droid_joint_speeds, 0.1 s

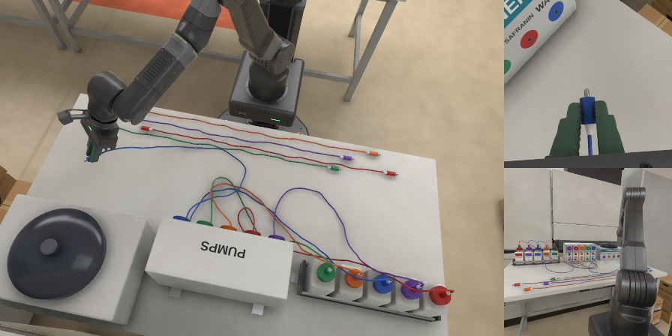R joints 31 38 73 -10 41 19, 579 -412 119, 36 -34 -87, -70 -72 0, 14. Torso joints 347. Base. Camera 967 61 972, -46 -4 -89, -20 98 6

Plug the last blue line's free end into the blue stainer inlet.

[0.33, 0.56, -1.12, 1.02, 0.60, -1.97, 1.00, 0.000, 0.000, 0.000, 0.00]
